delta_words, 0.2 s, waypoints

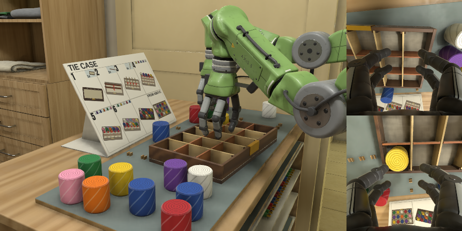R 133 266 1089, 1 100 0, -60 1 -80, 57, tips 19 -36 147, 18 36 147, -18 36 147, -18 -36 147. L 116 264 811, -4 100 5, -60 2 -80, 49, tips 18 32 146, 18 -33 146, -18 -33 146, -18 32 146. Base. Camera 386, 0 27 96, 100 0 0

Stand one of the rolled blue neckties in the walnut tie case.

R left 54 near 21 tipleft 1 open 1t500500500i500501500m500500500r500500500 L left 11 down 1 near 58 tipnear 2 tipright 1 open 1t500500500i500500500m500500500r500500500 B500500500
